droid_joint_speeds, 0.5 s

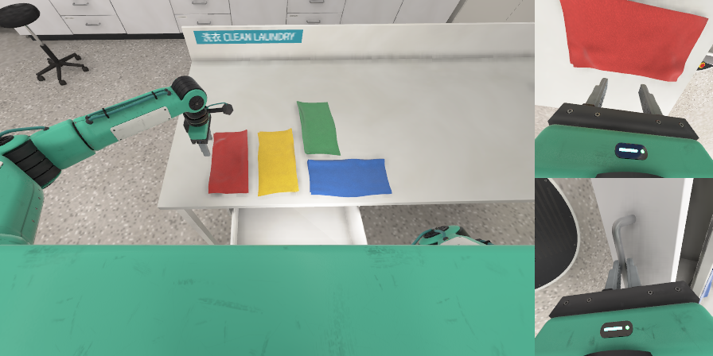R joints 28 29 -122 117 -26 -98 26, 209 -104 706, 65 0 -76, 76 2 65, 12. L joints 61 39 -76 94 67 -87 -35, 595 203 890, 0 0 -100, -100 -3 0, 58. Torso joints 719. Base. Head 0 60. Camera 121 1 1493, 50 0 -87, 0 -100 0

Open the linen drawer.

[-0.10, 0.03, 0.06, 0.01, -0.05, 0.01, -0.06, 1.00, 0.00, 0.00, 0.00, 0.00, 0.00, 0.00, 0.00, 0.47, 0.002, 0.000, 0.000, 0.000, 0.00, 0.00]
